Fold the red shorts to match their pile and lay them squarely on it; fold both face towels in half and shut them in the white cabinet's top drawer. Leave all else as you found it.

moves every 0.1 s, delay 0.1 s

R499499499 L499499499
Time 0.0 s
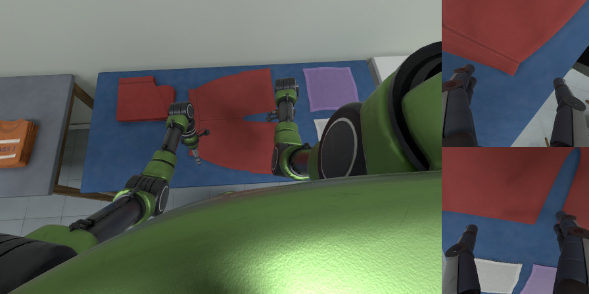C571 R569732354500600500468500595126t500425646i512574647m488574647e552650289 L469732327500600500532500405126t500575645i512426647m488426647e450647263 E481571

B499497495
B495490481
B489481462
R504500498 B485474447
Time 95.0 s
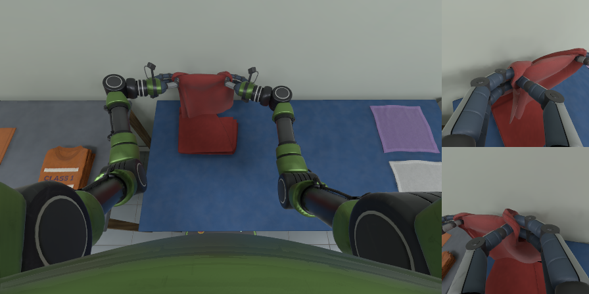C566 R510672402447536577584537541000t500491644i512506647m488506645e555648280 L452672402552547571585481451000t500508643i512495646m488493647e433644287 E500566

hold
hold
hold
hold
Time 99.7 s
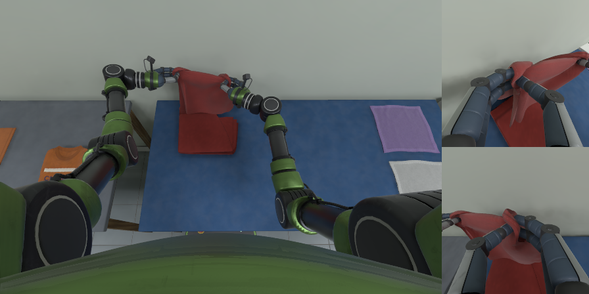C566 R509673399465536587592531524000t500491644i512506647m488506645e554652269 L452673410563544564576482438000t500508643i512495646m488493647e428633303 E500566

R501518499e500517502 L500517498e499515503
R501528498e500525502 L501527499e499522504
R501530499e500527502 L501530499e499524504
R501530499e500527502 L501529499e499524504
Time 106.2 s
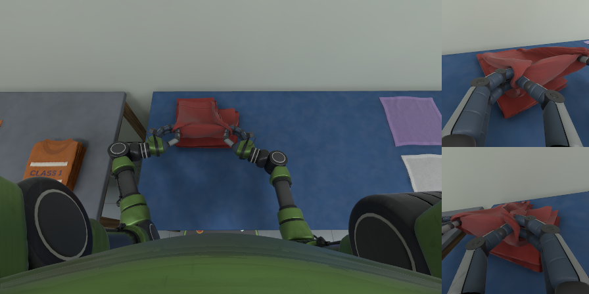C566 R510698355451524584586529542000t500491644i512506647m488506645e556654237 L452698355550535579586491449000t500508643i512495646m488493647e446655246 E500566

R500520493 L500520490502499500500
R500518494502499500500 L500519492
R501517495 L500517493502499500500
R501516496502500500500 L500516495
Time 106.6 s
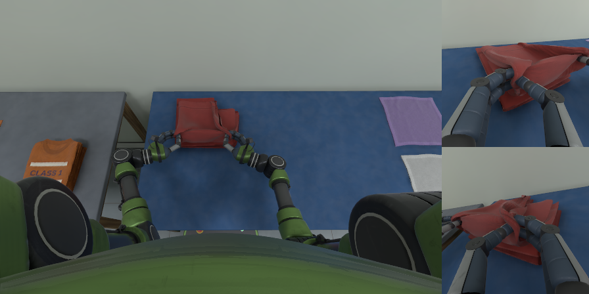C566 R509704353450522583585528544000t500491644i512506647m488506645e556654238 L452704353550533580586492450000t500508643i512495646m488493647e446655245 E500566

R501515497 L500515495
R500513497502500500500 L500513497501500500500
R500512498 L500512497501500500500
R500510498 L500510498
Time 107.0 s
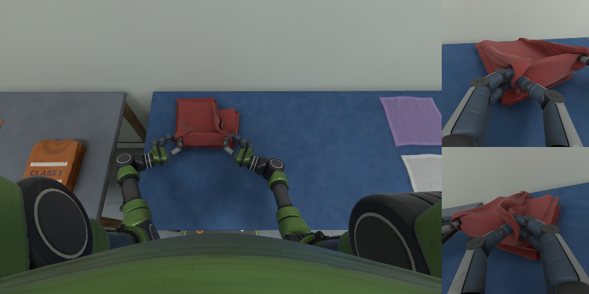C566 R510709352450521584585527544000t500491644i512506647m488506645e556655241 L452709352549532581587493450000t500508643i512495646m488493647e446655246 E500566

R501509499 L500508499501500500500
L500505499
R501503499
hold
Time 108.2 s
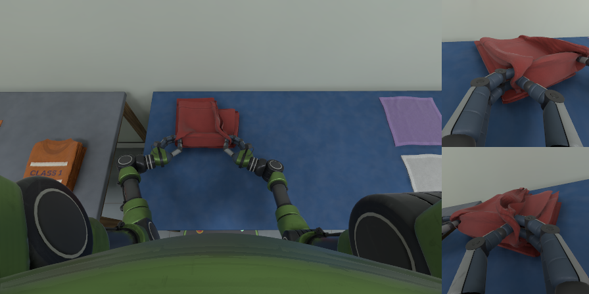C566 R510712352450521584585527545000t500491644i512506647m488506645e556655243 L452712351549531581587493450000t500508643i512495646m488493647e445655248 E500566

R500499500499499500500 L500500500499499500500
R500499500498499500500 L500500500497499501500
R500499501496499500500 L500500501495500500500
R500499501494499500500 L500500501493500500500
R500499502492499500500 L499499502492501500500
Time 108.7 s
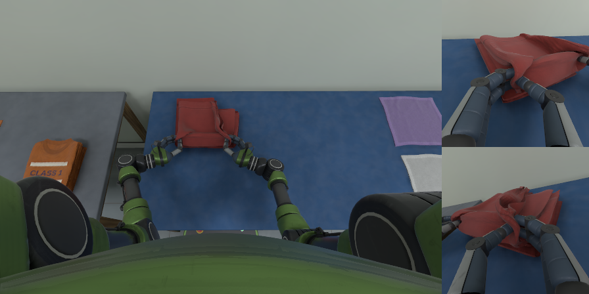C566 R509712353449523583585528545000t500491644i512506647m488506645e556655244 L452712352549534580587491451000t500508643i512495646m488493647e445655247 E500566

R500500502491499500500 L499499502491501500500
R500500503490500500500 L499499503490501500500
R500500503490500500500 L499500503489501500500
R500499503489499500500 L499500504489501499500
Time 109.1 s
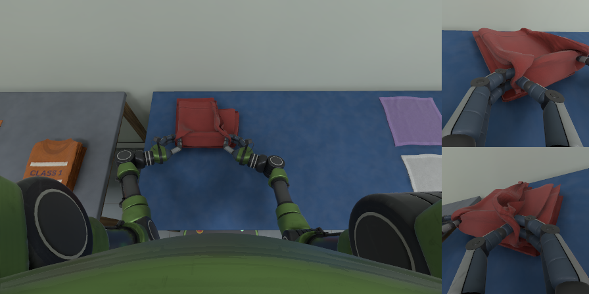C566 R509712354448532579585533542000t500491644i512506647m488506645e556655244 L452712353550544575586485451000t500508643i512495646m488493647e444655249 E500566

R500499503489499500500 L499500504489501499500
R501499503489499501500 L499500504489500499500
R501500503490500501500 L499500503489500500500
R500500502491500501500 L499499503490500500500
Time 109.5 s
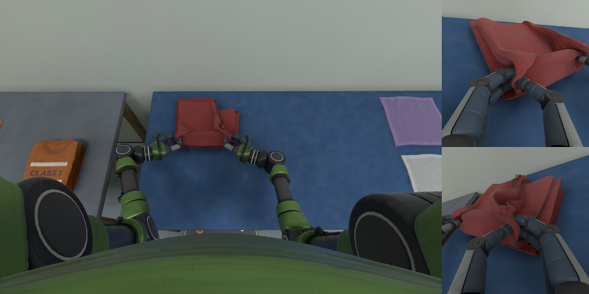C566 R509712355447541574584539538000t500491644i512506647m488506645e556655244 L452713354551552569586478453000t500508643i512495646m488493647e443655252 E500566

R500500502492499500500 L500499503491501500500i500520489
R500500502493499500500 L500500502493501499500
R500500501494499500500 L500500501494501499500
R500500501
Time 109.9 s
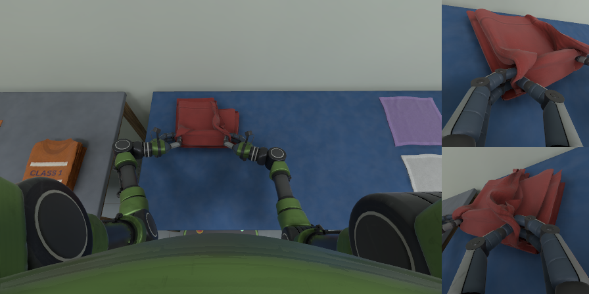C566 R509713356446547570584542536000t500491644i512506647m488506645e556655246 L452713355552558563585474455000t500508643i512495646m488493647e442654254 E500566

hold
hold
hold
R501499498501501500500 L500500499502499501500
R501499498503501499500 L500500498504499501500
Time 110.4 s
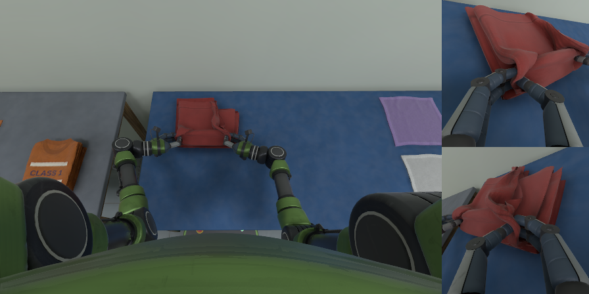C566 R509713356446548569583543535000t500491644i512506647m488506645e556655246 L452713355552558563585473455000t500508643i512495646m488493647e442654255 E500566

R500500496505501498500 L500500497506499502500
R500500496507500498500 L499500496508499502500
R500500495509500497500 L500500495509499502500
R501500494510500497500 L500501495510499502500
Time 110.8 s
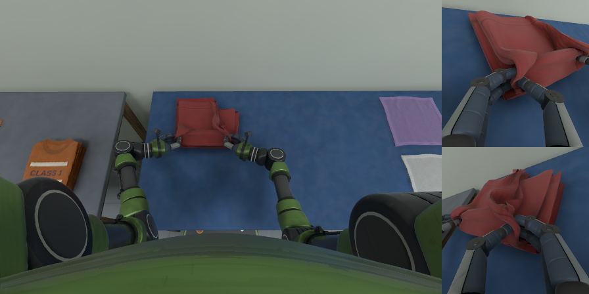C566 R509713355448545573585538537000t500491644i512506647m488506645e556655244 L451713354550554567586478454000t500508643i512495646m488493647e443654252 E500566

R501501494511501497500 L500500495511499503500
R501501494511501497500 L500500494512499503500
R501500494511501497500 L500501494512499503500
R501500494511501496500 L499501494511498502500
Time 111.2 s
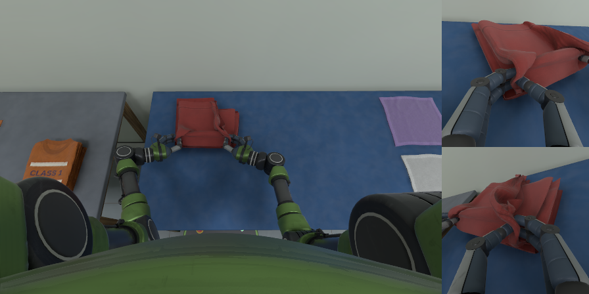C566 R509713354450538577586532540000t500491644i512506647m488506645e556655242 L452713353548548573587485453000t500508643i512495646m488493647e444655249 E500566

R501500494510501497500 L499500495511498502500
R501501495510501497500 L499500495510498502500
R501500496508501498500 L500500496508499502500
R501500497507501498500 L500500496507499501500
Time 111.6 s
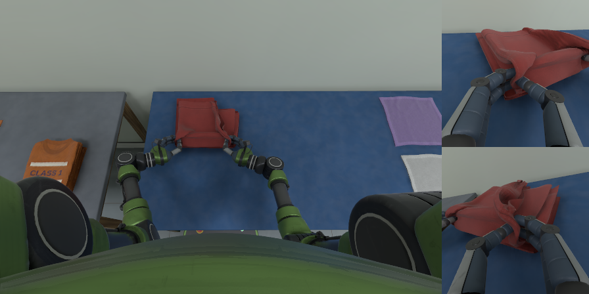C566 R509713352452530582587523543000t500491644i512506647m488506645e556654240 L451713352545539580588494453000t500508643i512495646m488493647e446655246 E500566

hold
L499500498
hold
hold
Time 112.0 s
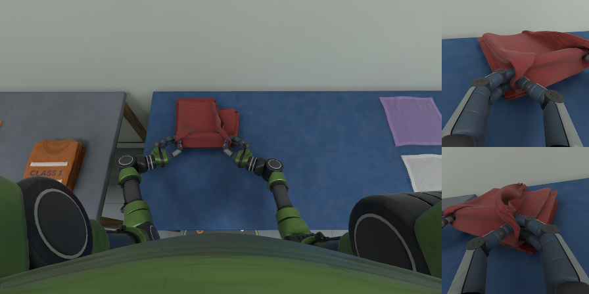C566 R510713352453528584588521543000t500491644i512506647m488506645e556654240 L451713351545536582588496453000t500508643i512495646m488493647e446655245 E500566

hold
Rt500525486i500477488m500482491 Lt500476486i500519489m500522488
Rt500512493i500491494m500494496 Lt500489494i500506495m500509494
Rt500489501i500514500m500515501 Lt500513501i500484500m500486499
Rt500474502i500526500m500528502 Lt500528502i500473501m500478500
Rt500471501i500526500m500531501 Lt500531502i500472501m500473500
Rt500477501i500523500 Lt500528501i500478501m500478501
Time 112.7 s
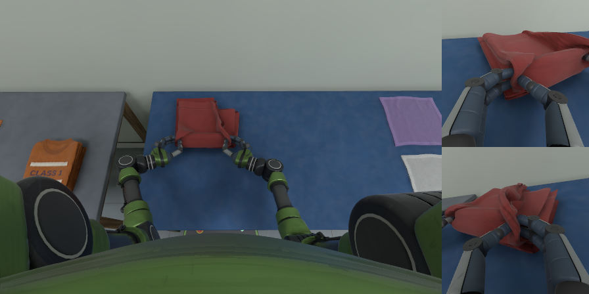C566 R510713352453528584588521543027t500477645i512520647m488522647e556654240 L451713351545536582588496453026t500523645i512479646m488480646e446655245 E500566

Rt500491500i500512500m500510500 Lt500519499i500489500m500488500
Ri500505500m500503500 Lt500512499i500496500
Rt500501500 Lt500506499m500499500
Lt500501500
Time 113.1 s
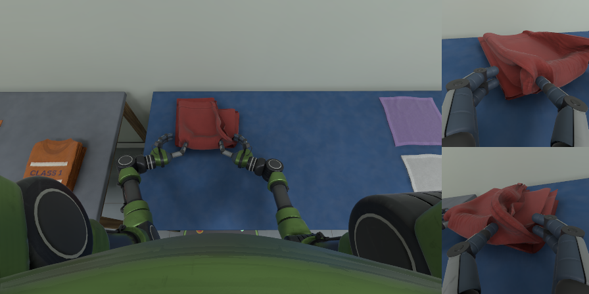C566 R510713352453528584588521543056t500463645i512536647m488536647e556654240 L451713351545536582588496453065t500546645i512464647m488464647e446655245 E500566

Lt500498501
Lt500496501
Lt500495501
Lt500495500
Lt500495500
Lt500495500
Rm500499500 Lt500497500
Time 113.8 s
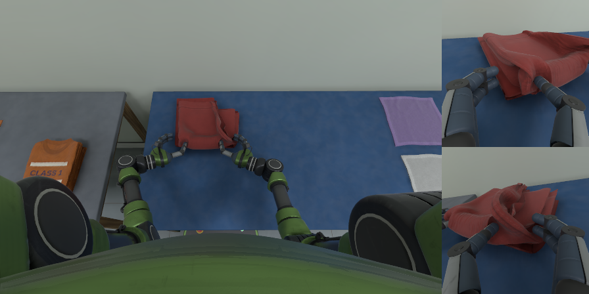C566 R510713352453528584588521543056t500463645i512536647m488536647e556654240 L451713351545536582588496453057t500538645i512464647m488464647e446655245 E500566

L500500500
hold
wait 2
R502499498 L499499498
R505499496 L497499496
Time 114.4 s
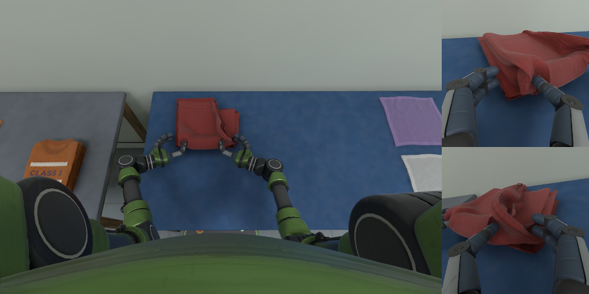C566 R510713352453528584588521543055t500463645i512536647m488535647e556654240 L451713351545536582588496453056t500537645i512464647m488464647e446655246 E500566

R508499495 L496499494
R509499494 L494499493
R511498493 L493498491
R511498492 L493498490
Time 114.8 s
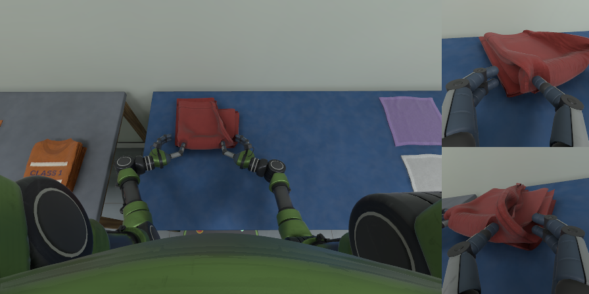C566 R512713350453528584588521543055t500463645i512536647m488535647e556654238 L449713349545536582588496453056t500537645i512464647m488464647e446655245 E500566

R511497491 L493498489
R510496491 L493497489
R509494490 L493495489
R508492489 L493493489
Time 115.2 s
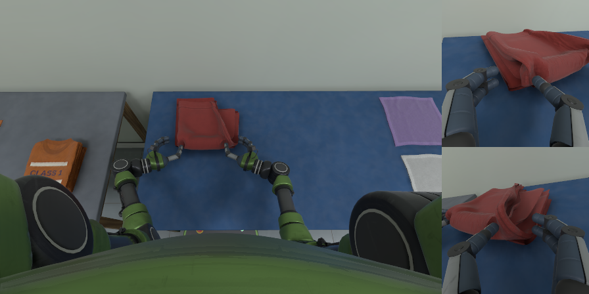C566 R516711348453528584588521543055t500463645i512536647m488535647e555654235 L447712346545536582588496453056t500537645i512464647m488464647e448655243 E500566

R506490488 L494490488
R505486487 L495487488
R504484487 L495484488
R504483487 L496482489
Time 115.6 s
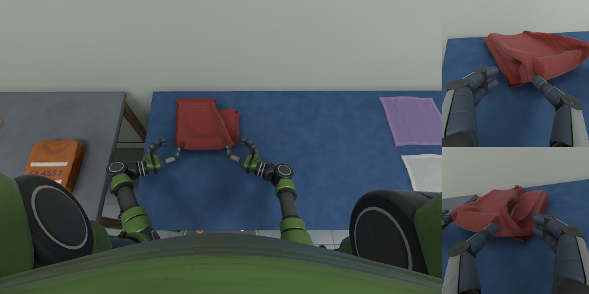C566 R518708344453528583588521543055t500463645i512536647m488535647e555653230 L445709343545536582588496453056t500537645i512464647m488464647e450654241 E500566

R503482488 L496481490
R502483489 L497482491
R502485490 L498483492
R501487492 L499486493
